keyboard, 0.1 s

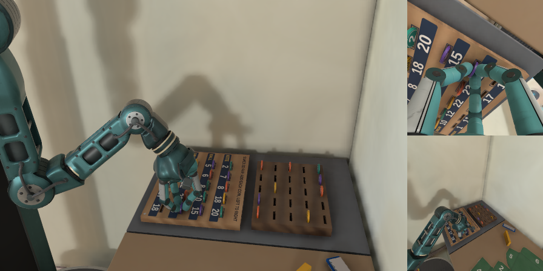R -79 596 733, 3 100 0, -99 3 17, 3, tips 0 -13 153, 7 4 150, -7 4 151. Base. Camera 628, -2 49 87, 100 4 0

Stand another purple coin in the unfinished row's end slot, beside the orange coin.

> z3 thumb 0 -1 0 index 1 0 0 middle -1 0 0
